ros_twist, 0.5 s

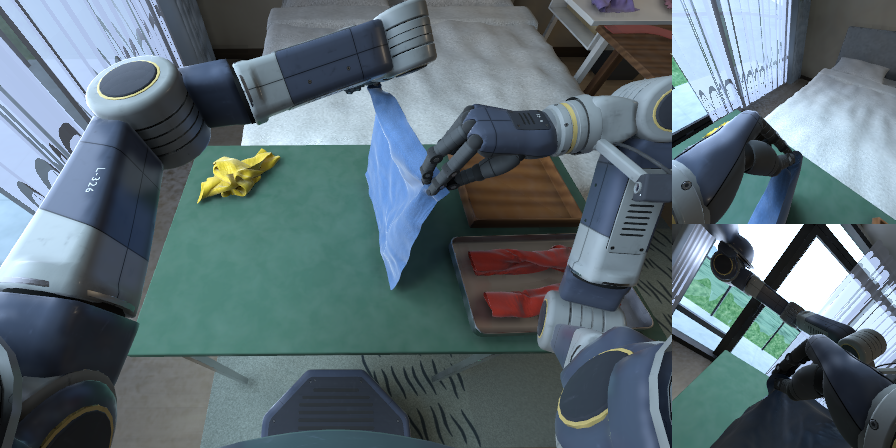R 344 -135 1147, 0 59 -81, 0 81 59, 0, tips 14 38 125, 25 48 125, 6 52 127, -10 43 56, -22 42 51. L 638 -71 1119, 51 -35 -79, -57 -82 0, 0, tips 17 -38 125, 17 -51 126, 6 -45 62, -10 -43 56, -22 -42 51. Base. Head 0 57. Camera 73 -2 1452, 56 0 -83, 0 -100 0

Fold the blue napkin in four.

right_twist: {linear: {x: -0.016, y: 0.073, z: -0.066}, angular: {x: -0.10, y: 0.00, z: 0.00}}
right_gripper: {position: 0.000}
right_thumb: {thumb_x: 0.000, thumb_y: 0.000, thumb_z: 0.000}
right_index: {index_x: 0.000, index_y: 0.000, index_z: 0.000}
right_middle: {middle_x: 0.000, middle_y: 0.000, middle_z: 0.000}
right_ring: {ring_x: 0.000, ring_y: 0.000, ring_z: 0.000}
right_little: {little_x: 0.000, little_y: 0.000, little_z: 0.000}
left_twist: {linear: {x: -0.013, y: 0.073, z: -0.070}, angular: {x: 0.03, y: 0.05, z: 0.00}}
left_gripper: {position: 0.000}
left_thumb: {thumb_x: 0.000, thumb_y: 0.000, thumb_z: 0.000}
left_index: {index_x: 0.000, index_y: 0.000, index_z: 0.000}
left_middle: {middle_x: 0.000, middle_y: 0.000, middle_z: 0.000}
left_ring: {ring_x: 0.000, ring_y: 0.000, ring_z: 0.000}
left_little: {little_x: 0.000, little_y: 0.000, little_z: 0.000}
cmd_vel: {linear: {x: 0.000, y: 0.000}, angular: {z: 0.000}}
head: {pan: 0.00, tilt: 0.00}
